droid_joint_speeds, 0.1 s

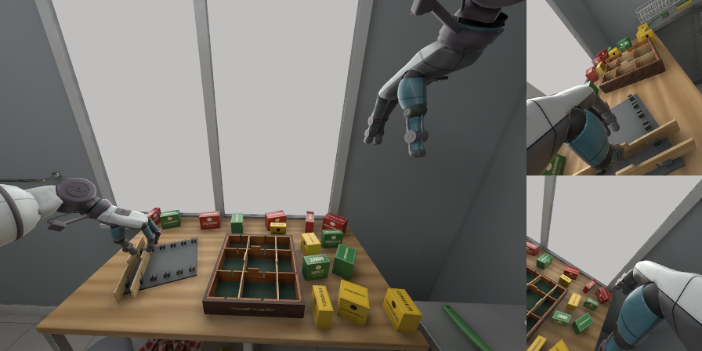R joints 19 133 35 114 -68 63 -132, 610 -252 1386, 0 0 -100, 100 0 0, 119, tips 21 -14 152, 30 130 154, 6 130 155. L joints 126 74 -105 92 127 -60 -62, 695 442 1004, 4 -6 -100, -38 92 -7, 26, tips 21 -34 153, 30 -81 154, 6 -81 154. Torso joints 446. Base. Head 2 20. Camera 226 4 1444, 94 4 -34, 4 -100 0

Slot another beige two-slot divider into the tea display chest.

[0.00, 0.01, 0.00, 0.00, 0.00, 0.00, 0.00, 0.00, 0.000, 0.000, 0.000, 0.000, 0.000, 0.000, 0.000, 0.000, 0.000, -0.02, -0.02, 0.02, -0.07, 0.04, -0.07, -0.13, 0.78, 0.000, 0.000, 0.000, 0.000, 0.000, 0.000, 0.000, 0.000, 0.000, 0.000, 0.000, 0.000, 0.00, 0.00, 0.00]
